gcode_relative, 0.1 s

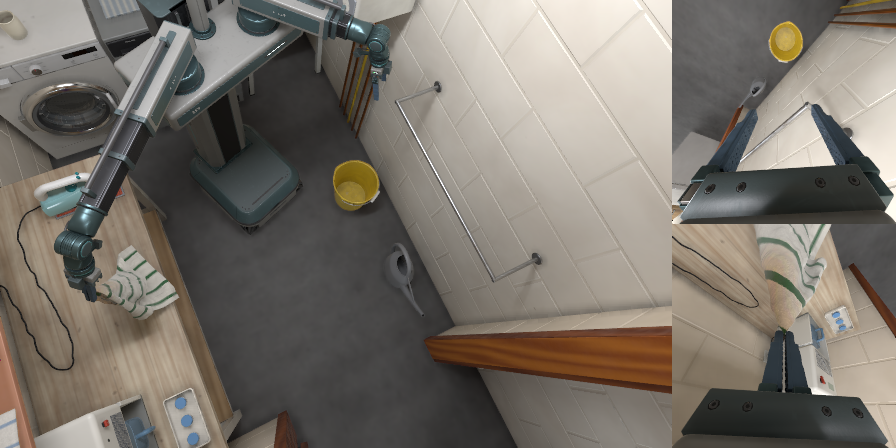R 383 -822 1251, 22 -42 -88, 89 45 0, 3. L 485 365 1230, 22 10 -97, -41 91 0, 80. Camera 889 -516 2547, -11 27 -96, 72 69 11

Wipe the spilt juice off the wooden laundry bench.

T1 G91 G1 X0.0 Y0.0 Z0.0 A0.0 B0.0 C0.0 S5.4
